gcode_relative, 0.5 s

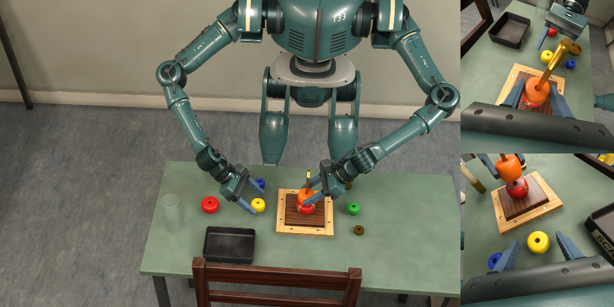R 495 -161 34, 17 71 -68, 97 -24 -1, 73. L 506 -5 95, 8 -72 -69, -99 -11 -1, 49. Base. Camera 1668 -62 1464, -69 -10 -72, -11 99 -3

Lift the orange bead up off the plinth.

T1 G91 G1 X-2.3 Y20.2 Z43.3 A-0.1 B-0.2 C2.1 S72.8
T2 G91 G1 X-0.3 Y-1.4 Z78.2 A0.0 B0.0 C0.0 S39.1
